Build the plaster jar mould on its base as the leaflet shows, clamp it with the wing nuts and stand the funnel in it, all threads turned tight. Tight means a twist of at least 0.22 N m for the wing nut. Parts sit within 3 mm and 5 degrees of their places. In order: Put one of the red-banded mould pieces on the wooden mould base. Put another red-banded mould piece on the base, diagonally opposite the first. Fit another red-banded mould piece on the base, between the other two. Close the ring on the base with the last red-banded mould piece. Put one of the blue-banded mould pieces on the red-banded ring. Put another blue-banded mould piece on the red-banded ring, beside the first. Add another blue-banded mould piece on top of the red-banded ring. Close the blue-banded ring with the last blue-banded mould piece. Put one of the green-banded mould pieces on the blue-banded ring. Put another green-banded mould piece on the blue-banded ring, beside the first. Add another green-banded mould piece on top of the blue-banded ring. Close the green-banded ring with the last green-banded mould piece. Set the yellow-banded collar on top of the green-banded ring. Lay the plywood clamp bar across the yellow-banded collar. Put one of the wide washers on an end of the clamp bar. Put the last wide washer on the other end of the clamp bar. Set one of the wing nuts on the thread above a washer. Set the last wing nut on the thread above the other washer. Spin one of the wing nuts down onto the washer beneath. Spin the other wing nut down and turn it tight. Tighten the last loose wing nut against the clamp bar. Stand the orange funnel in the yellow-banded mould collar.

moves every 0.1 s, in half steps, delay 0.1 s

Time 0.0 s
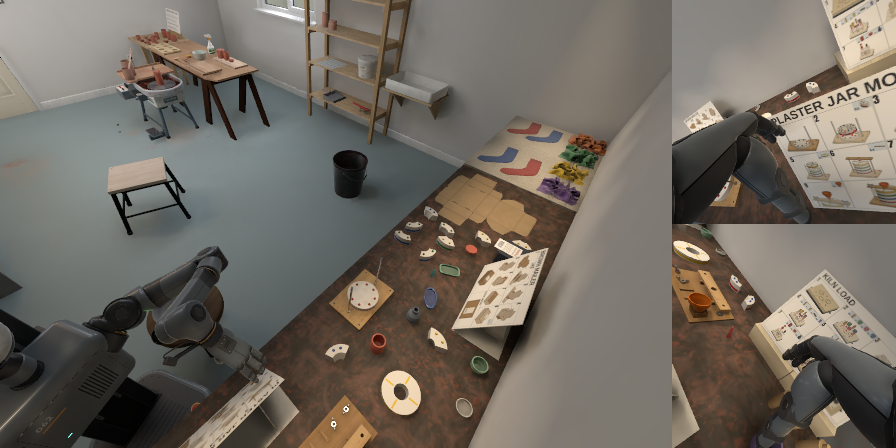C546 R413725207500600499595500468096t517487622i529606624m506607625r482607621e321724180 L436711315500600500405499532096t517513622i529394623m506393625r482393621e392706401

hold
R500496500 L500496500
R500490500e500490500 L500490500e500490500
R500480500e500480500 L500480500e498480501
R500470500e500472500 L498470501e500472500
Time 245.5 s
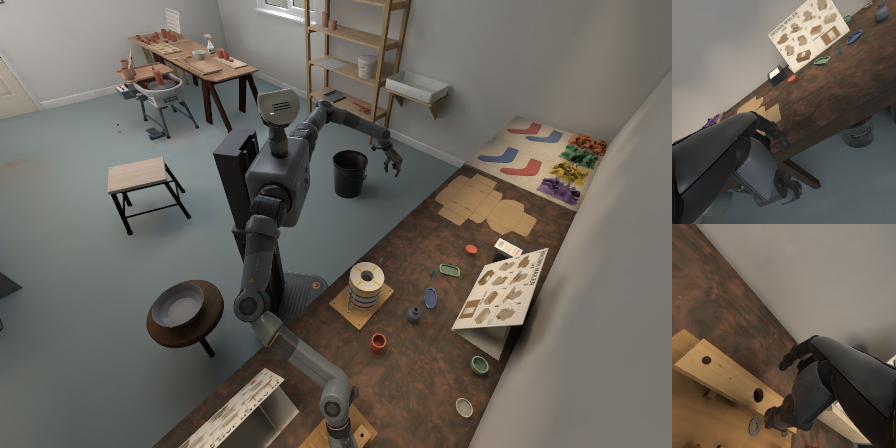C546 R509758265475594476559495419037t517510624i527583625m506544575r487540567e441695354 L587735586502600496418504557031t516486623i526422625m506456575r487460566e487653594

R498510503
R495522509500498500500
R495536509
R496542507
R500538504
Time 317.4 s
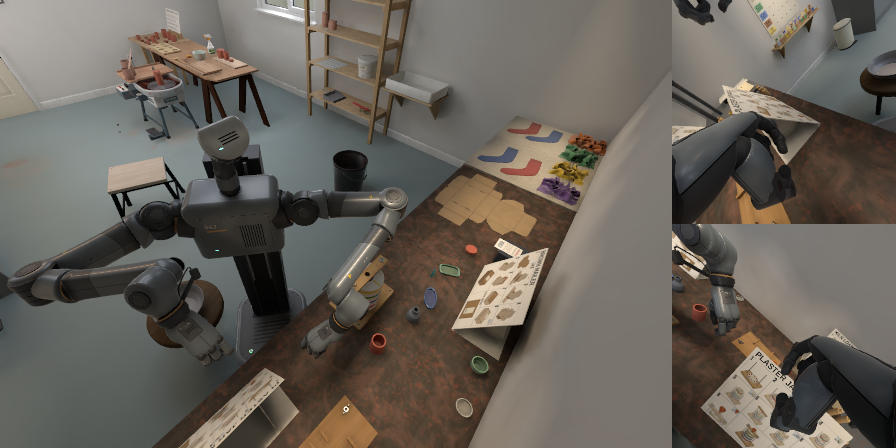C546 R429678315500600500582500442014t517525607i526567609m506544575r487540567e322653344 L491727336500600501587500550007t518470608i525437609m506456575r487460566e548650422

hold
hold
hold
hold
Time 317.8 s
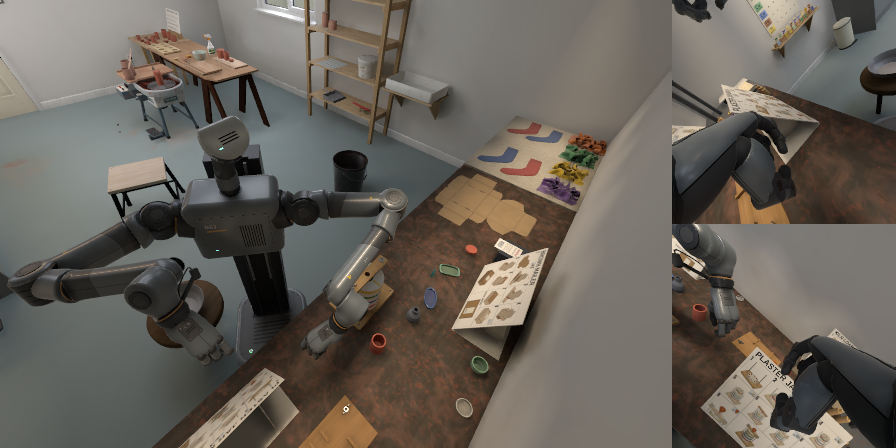C546 R429678315500600500582500442014t517525607i526567609m506544575r487540567e322653344 L491727336500600500587500550007t518470608i525437609m506456575r487460566e549651422

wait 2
B498500500
B491500500
B480500500
B470500500
B461500500
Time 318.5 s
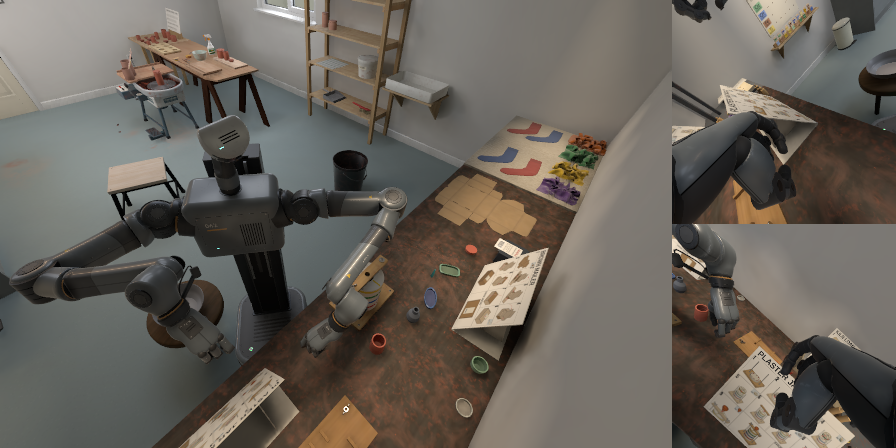C546 R428679318500600501582500442014t517525607i526567609m506544575r487540567e321653349 L490728339500600501587499550007t518470608i525437609m506456575r487460566e548651426

B452500500
B445500500
B440500500
B436500500
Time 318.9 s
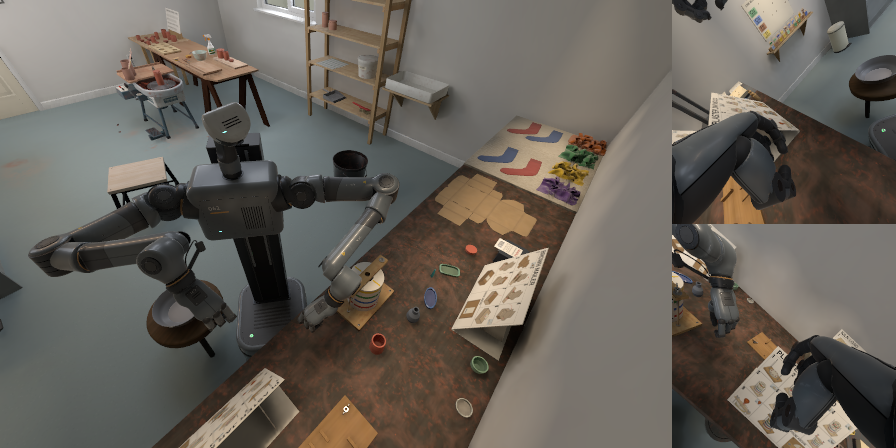C546 R425678339500600500582500442014t517525607i526567609m506544575r487540567e318653369 L487728360500600500587500549007t518470608i525437609m506456575r487460566e544651446

B434500499
B433500499
B434500499
B437500499
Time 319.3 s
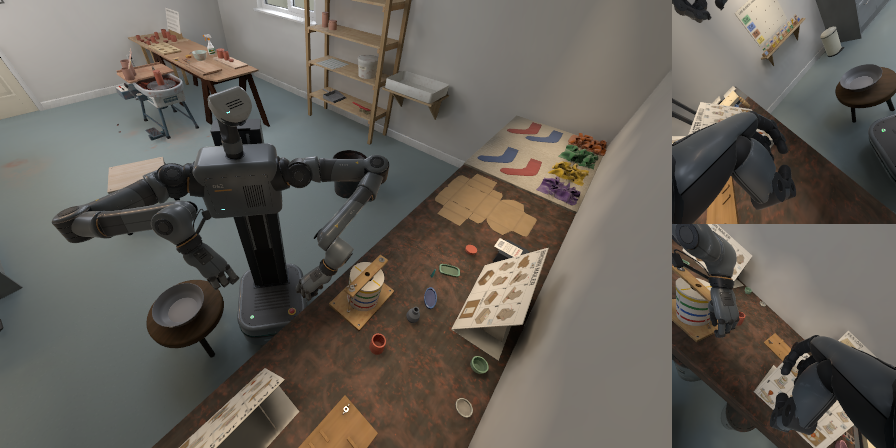C546 R419678368500600500581500442014t517525607i526567609m506544575r487540567e313653397 L482727388500600500587500549007t518470608i525437609m506456575r487460566e539651474

B441500499
B447500500
B454500500
B463500500
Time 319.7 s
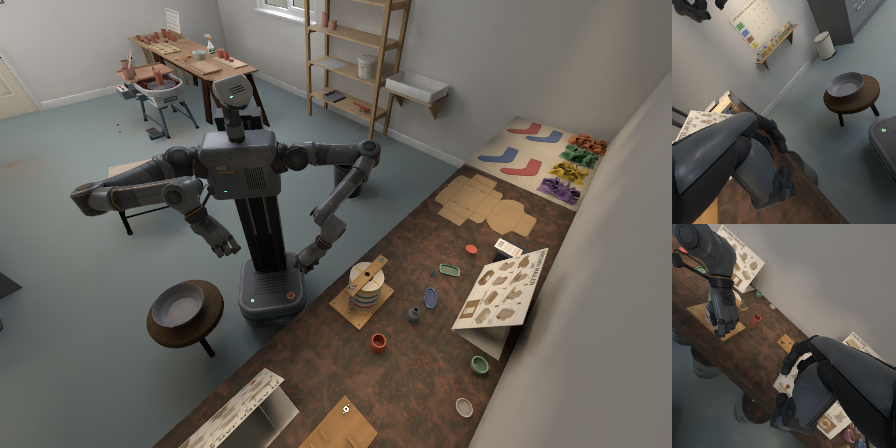C546 R415678394500600500581500442014t517525607i526567609m506544575r487540567e308653423 L477727414500600500587500549007t518470608i525437609m506456575r487460566e535651500

B472500500
B482500500
hold
B499500505
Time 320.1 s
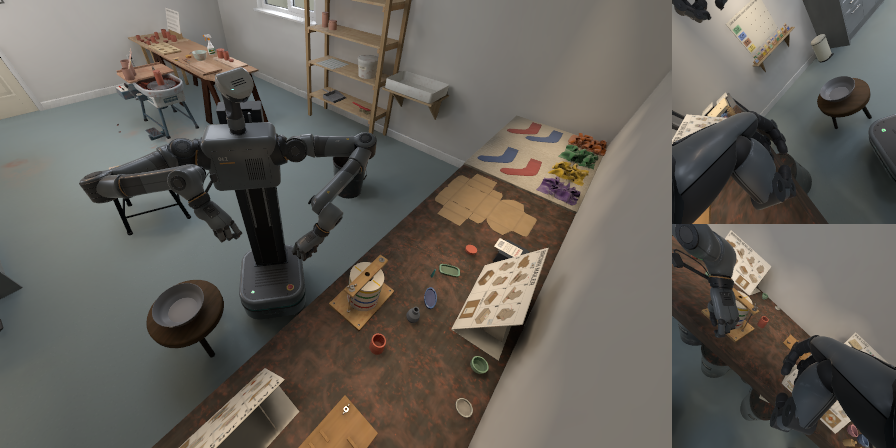C546 R413678407500600500581500442014t517525607i526567609m506544575r487540567e306653436 L475727427500600500587500549007t518470608i525437609m506456575r487460566e533651513

B501500515
B500500528
R503498505 L501498504 B500500540
L502498506 B500500550
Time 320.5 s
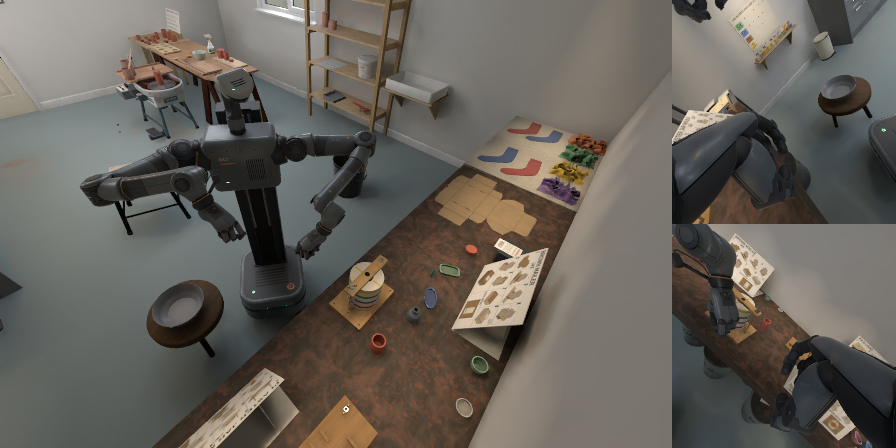C546 R417678406500600500584500445014t517525607i526567609m506544575r487540567e309653433 L479728429501600500585499553007t518470608i525437609m506456575r487460566e533651518

L502500503 B500500558
L503502501500498500500 B500500565
R502500499 B500500571
B500500575
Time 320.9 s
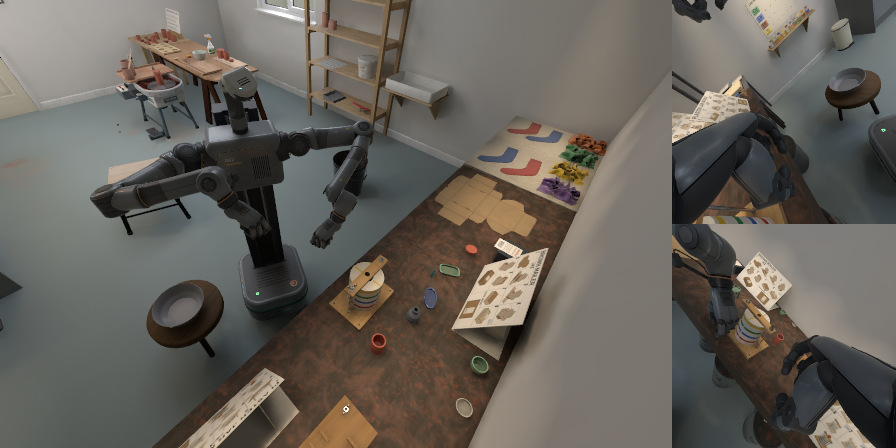C546 R437678411500600500592500460014t517525607i526567609m506544575r487540567e327653418 L494727445500600500574500567007t518470608i525437609m506456575r487460566e532651541

B500500577
B500500578
B500500576
B500500572
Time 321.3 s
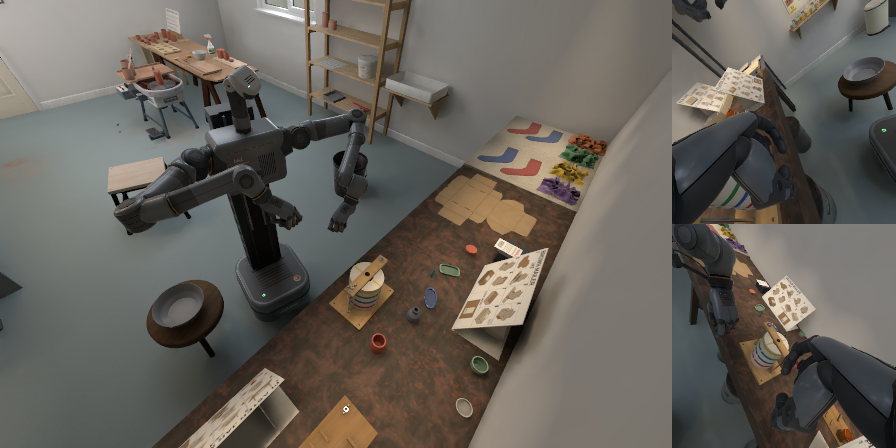C546 R463678423500600500598500483014t517525607i526567609m506544575r487540567e353653403 L510728468500600500557500582007t518470608i525437609m506456575r487460566e525651570

B500500567
B500500560
B500500551
R498500498 B500500541
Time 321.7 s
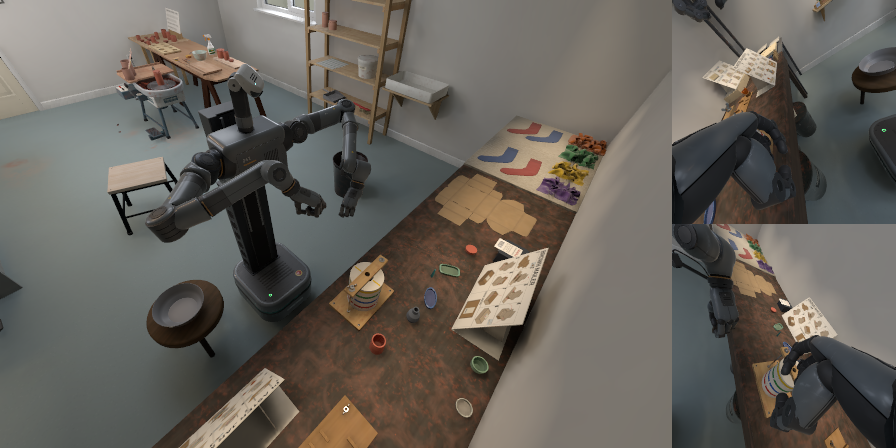C546 R482678437500600500600500503014t517525607i526567609m506544575r487540567e379653396 L519728491500600500538500592007t518470608i525437609m506456575r487460566e512651595

L498498498 B500500530
L498498496 B500500518
R498500498 B501500507
R498500498 L500500498500502500500 B506500503
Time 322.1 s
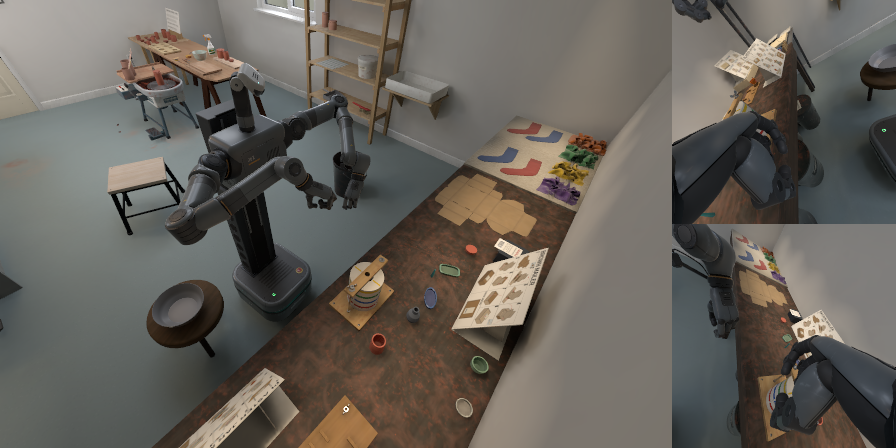C546 R490678445500600500599500513014t517525607i526567609m506544575r487540567e392653394 L521727503500600500529500596007t518470608i525437609m506456575r487460566e505651605

R498500498 B517500504
L502502496 B529500508
B540500512
B549501515
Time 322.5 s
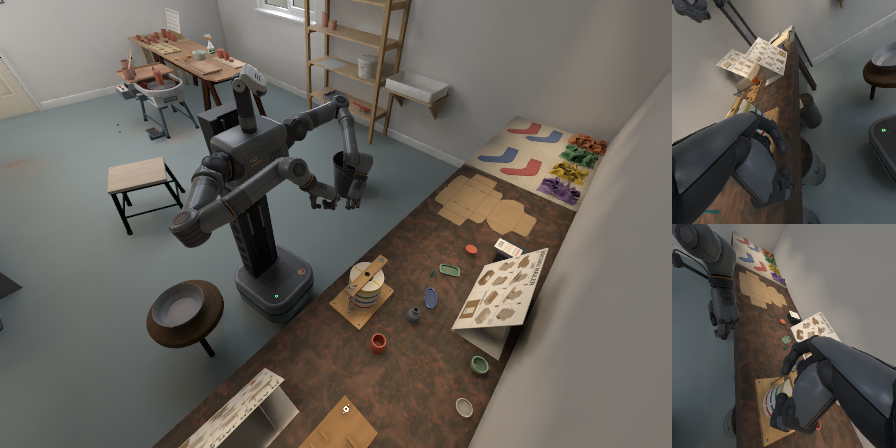C546 R495677443501600500599499514014t517525607i526567609m506544575r487540567e399653390 L526727501501600500529500596007t518470608i525437609m506456575r487460566e509651602

B557501518
B561501518
B563501518
B564501519
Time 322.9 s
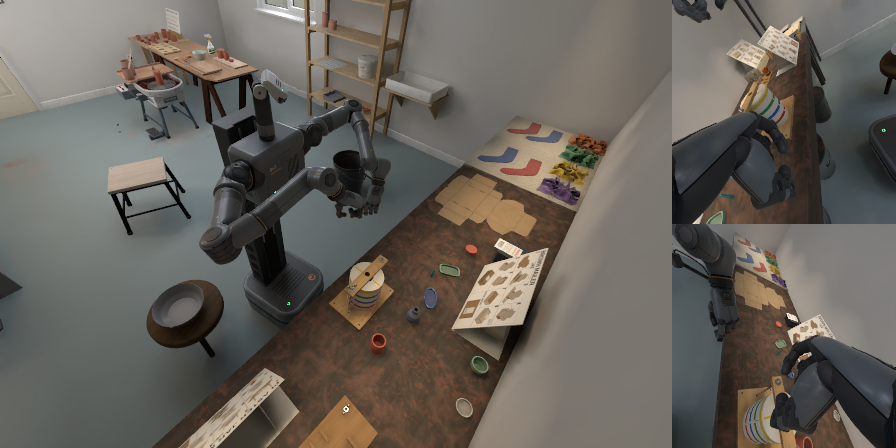C546 R520678433500600500598500519014t517525607i526567609m506544575r487540567e425653376 L548727492500600500524500597007t518470608i525437609m506456575r487460566e525651593

B562501519
B556501517
B549501514
B540501511
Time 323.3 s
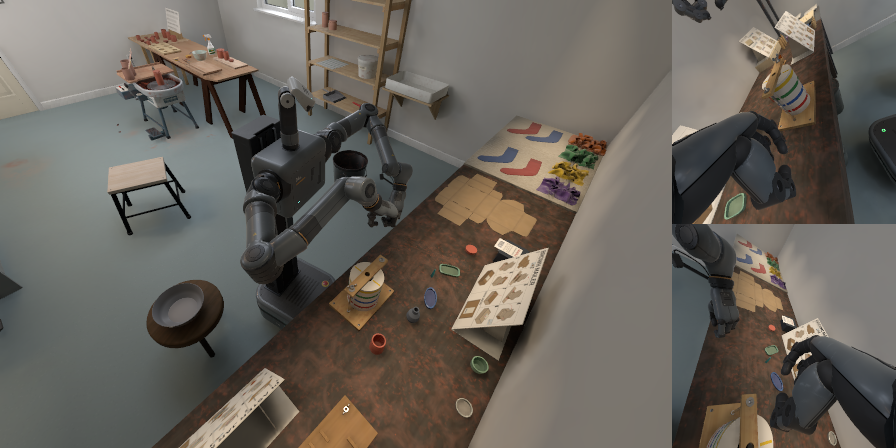C546 R548678424500600500597500525014t517525607i526567609m506544575r487540567e455653361 L572728485500600500518500598007t518470608i525437609m506456575r487460566e542651585

B529500508
B517500504
hold
hold
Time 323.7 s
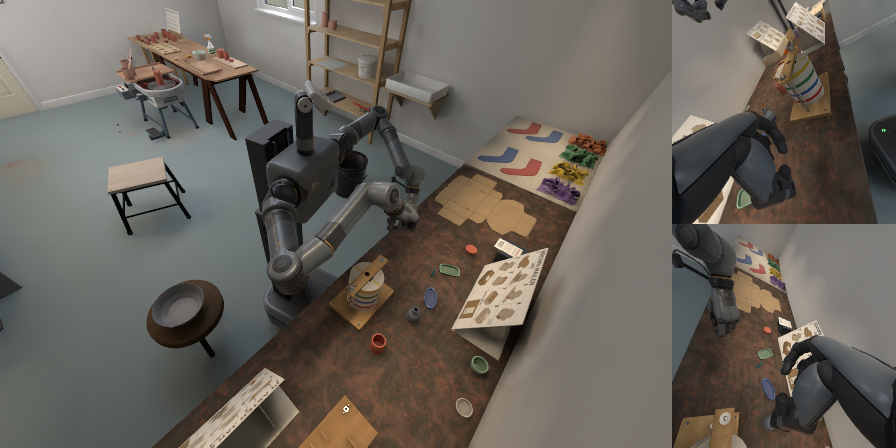C546 R561678420500600500596500528014t517525607i526567609m506544575r487540567e471653355 L584728481500600500516500599007t518470608i525437609m506456575r487460566e552651580

B500500500
E490501
E468503
E438505
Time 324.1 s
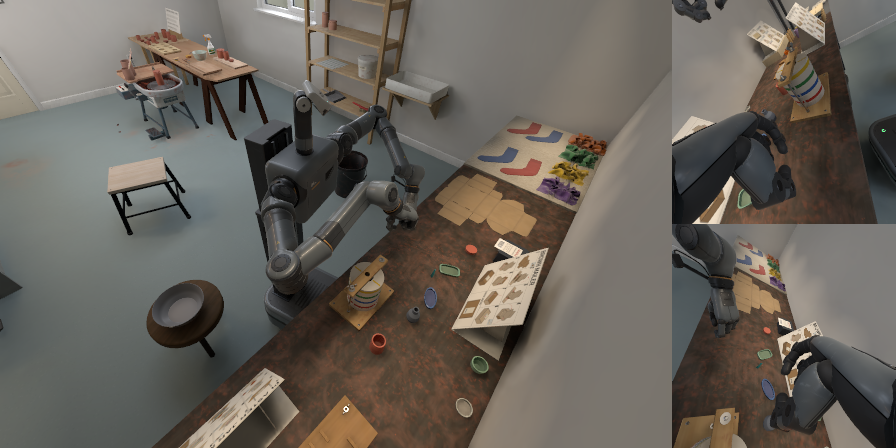C546 R560678420500600500596500528014t517525607i526567609m506544575r487540567e471653355 L583727482500600500515500599007t518470608i525437609m506456575r487460566e552651580

E406508
E379511
E359513
E349514
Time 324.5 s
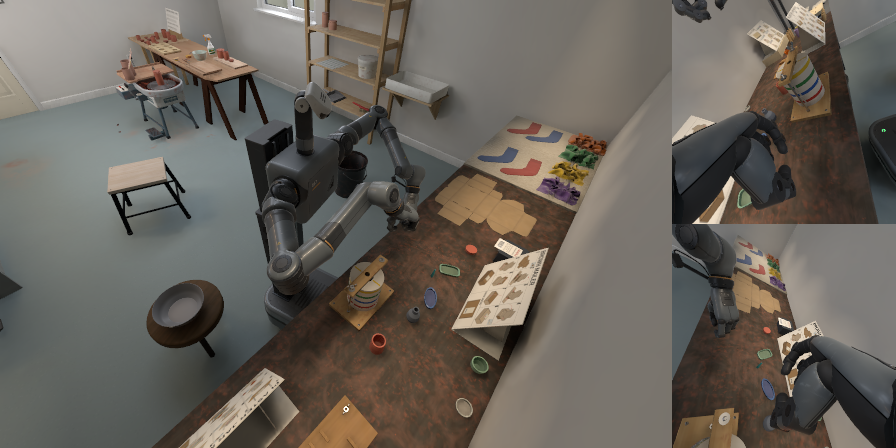C546 R561678420500600500596500528014t517525607i526567609m506544575r487540567e471653355 L583727481500600500515500599007t518470608i525437609m506456575r487460566e552651580

E349514
E360512
E381510
E409508
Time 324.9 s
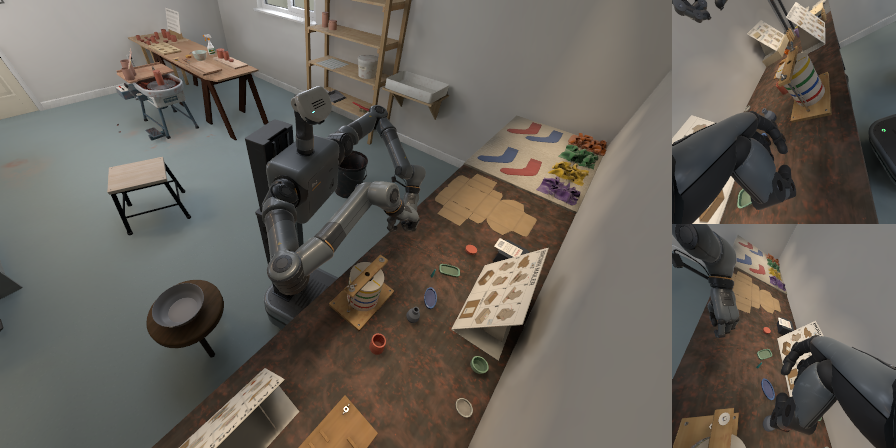C546 R561678420500600500596500528014t517525607i526567609m506544575r487540567e471653355 L583728481500600500515500599007t518470608i525437609m506456575r487460566e552651580

E444505
hold
hold
hold
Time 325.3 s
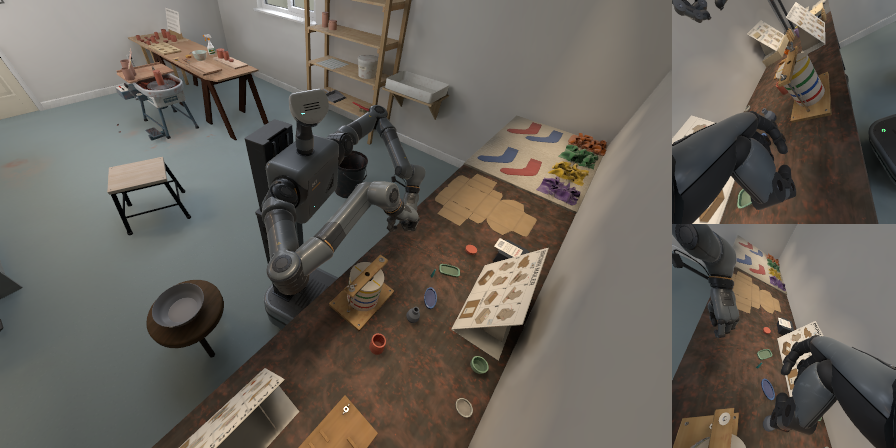C546 R561678420500600500596500528014t517525607i526567609m506544575r487540567e471653355 L583727481500600500515500599007t518470608i525437609m506456575r487460566e552651580

hold
hold
hold
R499492493500502500500t500501500i500498500
R499484481500504500500t500505500i500495500
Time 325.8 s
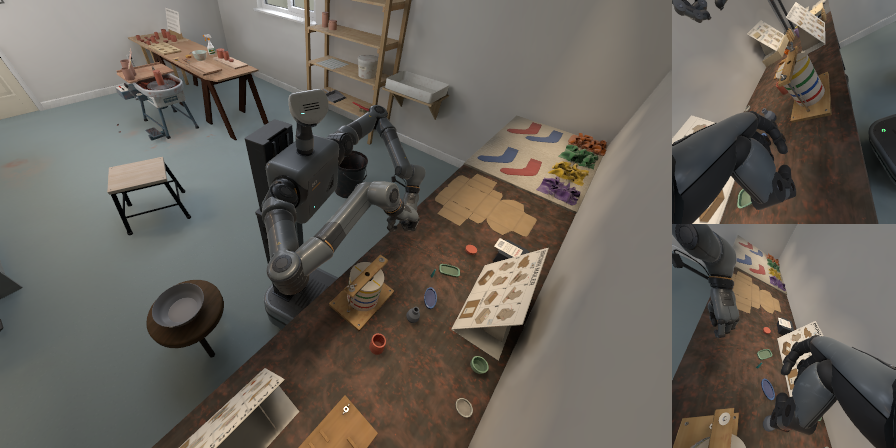C546 R561678420500600500596500528014t517525607i526567609m506544575r487540567e471653355 L583727481500600500515500599007t518470608i525437609m506456575r487460566e552651580

R497494455500508500500
R496514427500512500500
R493534403500518500500t500499500
R493550387500524500500t500500499i500497499m500500499r500500499
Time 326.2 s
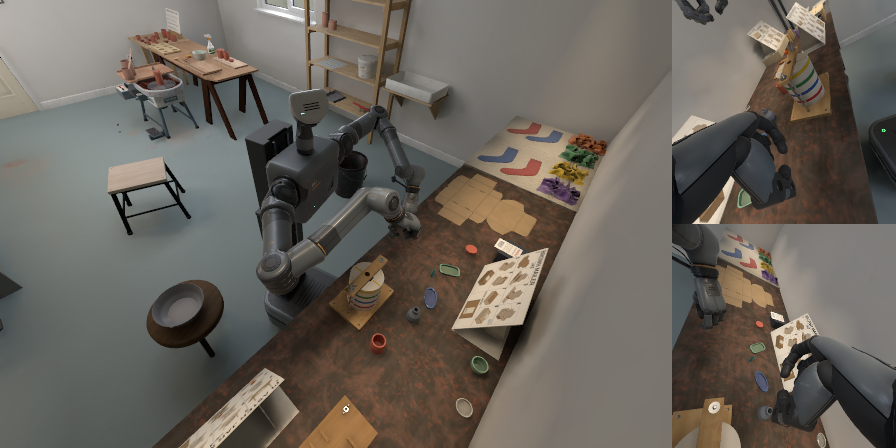C546 R560679408500600500598500520007t517529608i525562609m506544575r487540567e464652354 L583727482500600500515500599007t518470608i525437609m506456575r487460566e552651580

R493560383500530500500t500499500i500499500m500500501r500500501
R493564383500534500500i500499500m500500501r500500501
R489566382500536500500t500502500i500501500
R483568384498536499500t500502500i500501500
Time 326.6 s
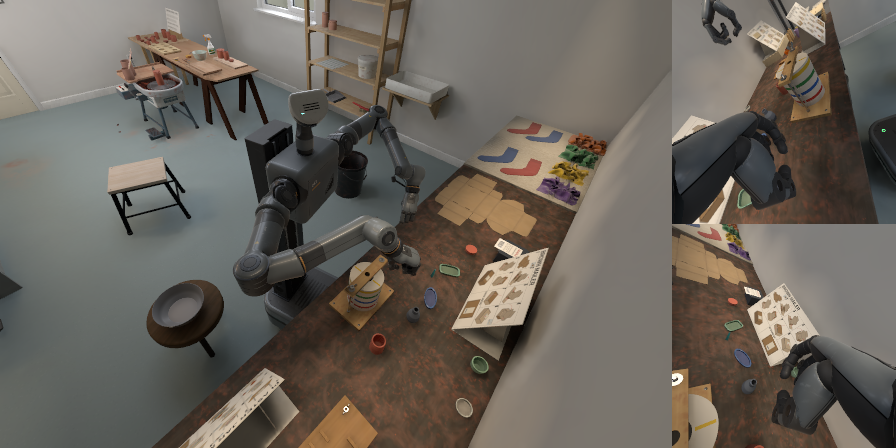C546 R558692382500600501600500497007t517529607i525561609m506544575r487540567e450653353 L583727481500600500515500599007t518470608i525437609m506456575r487460566e552651580

R476570385498538499500
R468570387500540500500e459494508
R463570389500542500500e468492508
R459568391498542499500
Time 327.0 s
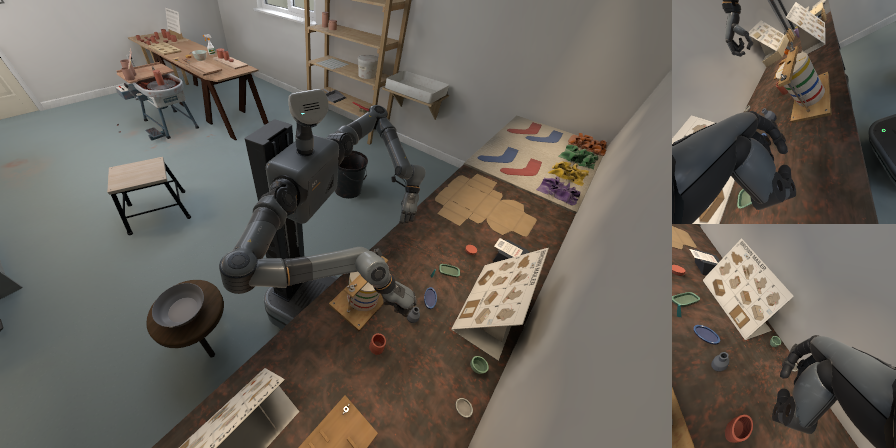C546 R552708357500600501595500468006t517530607i525562609m506544575r487540567e440652355 L583727481500600500515500599007t518470608i525437609m506456575r487460566e552651580

R453568395498540499500
R444568397498540499500
R438568400498540499500
R434568403498538499500
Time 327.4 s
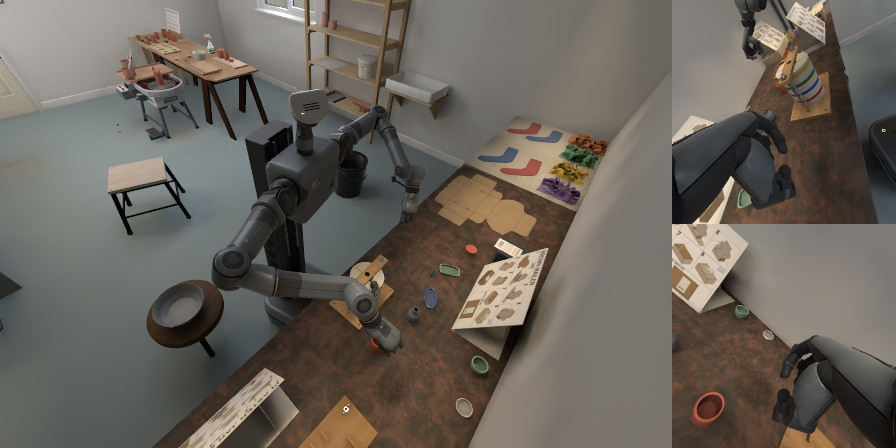C546 R541723333500600500581500441006t517530607i525562609m506544575r487540567e434652356 L583727481500600500515500599007t518470608i525437609m506456575r487460566e552651580

R431568406500534500500
R428570411500532500500
R429574413498530499500
R432578420498526499500
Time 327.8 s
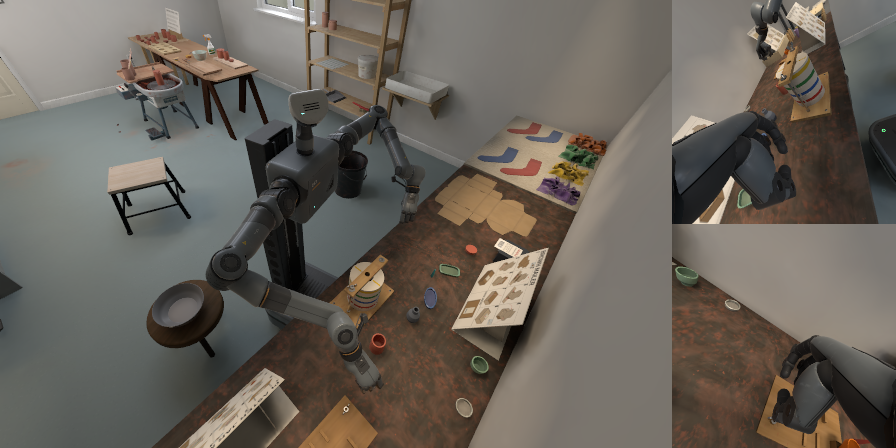C546 R525739313500600500563500422006t517530607i525562609m506544575r487540567e430655358 L583727481500600500515500599007t518470608i525437609m506456575r487460566e552651580

R443576433497518501500
R456574447497512501500
R470576463
R479576475500502500500e515548501
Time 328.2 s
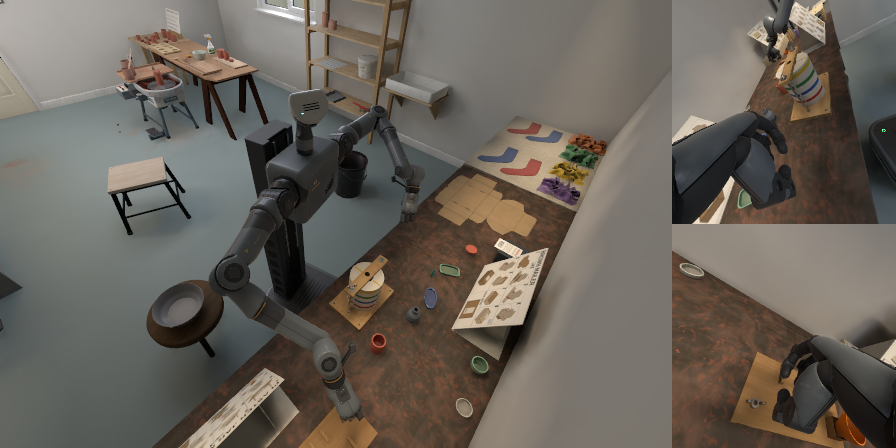C546 R513756299500600500552500415006t517530607i525562609m506544575r487540567e430663358 L583727481500600500515500599007t518470608i525437609m506456575r487460566e552651580

R491560488
R500536496
R500518500
hold
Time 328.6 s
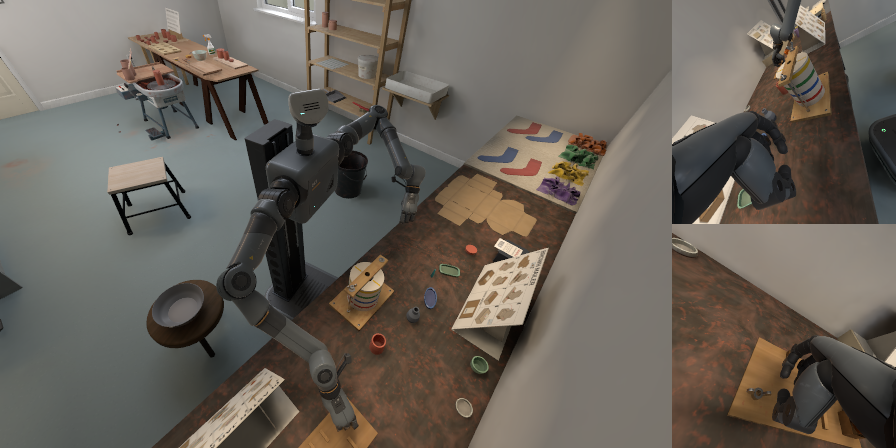C546 R511767297500600500552500415006t517530607i525562609m506544575r487540567e432672358 L583727481500600500515500599007t518470608i525437609m506456575r487460566e552651580

hold
hold
R502510505500498500500
R503520511500496500500
R502530513500496500500
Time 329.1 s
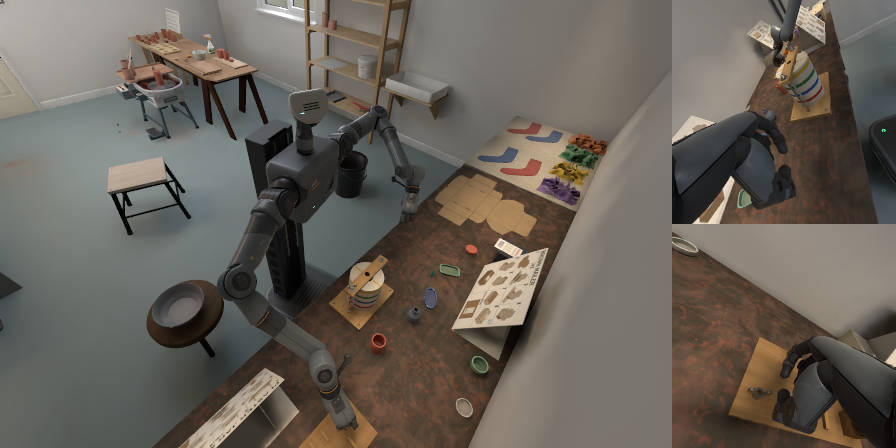C546 R512768297500600500553500415006t517530607i525562609m506544575r487540567e432673358 L583727481500600500515500599007t518470608i525437609m506456575r487460566e552651580

R502536508498496499500
R500532504
R499522502
hold
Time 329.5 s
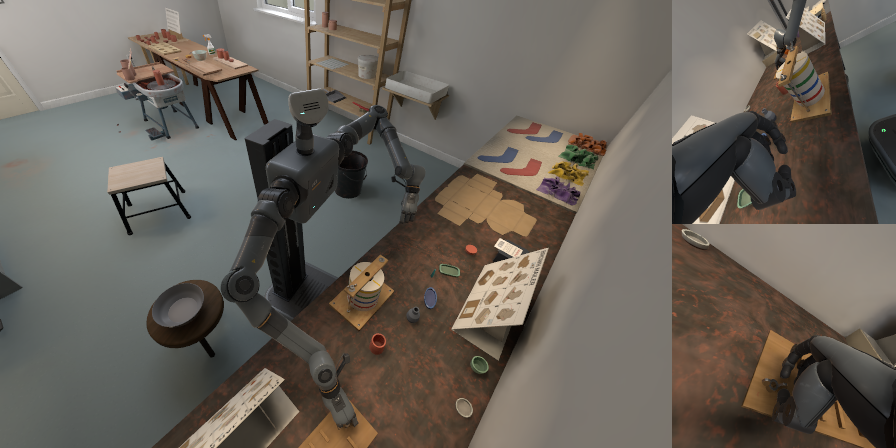C546 R512775300500600499555500417006t517530607i525562609m506544575r487540567e433678360 L583727481500600500515500599007t518470608i525437609m506456575r487460566e552651580

hold
hold
R500500500t500502500i500498500
Rt500504500i500495500
Rt500504500
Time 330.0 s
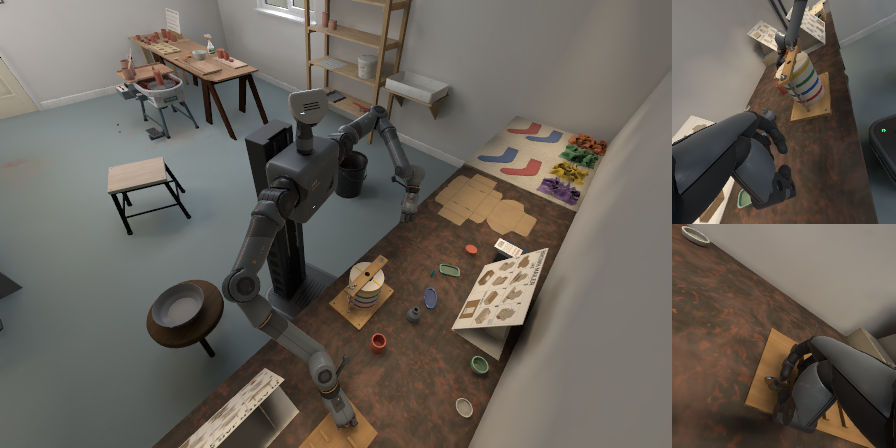C546 R512776300500600499555499417005t517531607i525561609m506544575r487540567e434680360 L583727481500600500515500599007t518470608i525437609m506456575r487460566e552651580

Rt500503500i500495500
Rt500503500i500495500
Rt500503500i500495500
Rt500503500i500495500
